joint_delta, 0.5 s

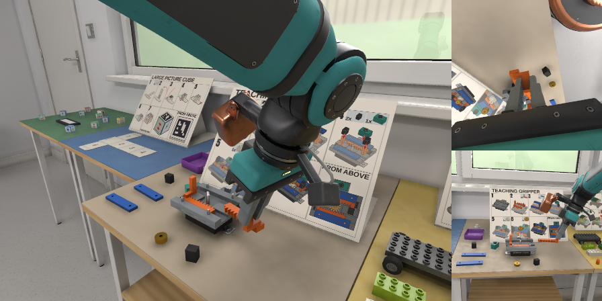R joints 33 -18 133 23 66 -95, 424 -143 118, 22 29 -93, -79 62 0, 13. Camera 78 -177 351, 92 19 -35, 20 -98 -1

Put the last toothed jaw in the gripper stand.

R372577427508486523487
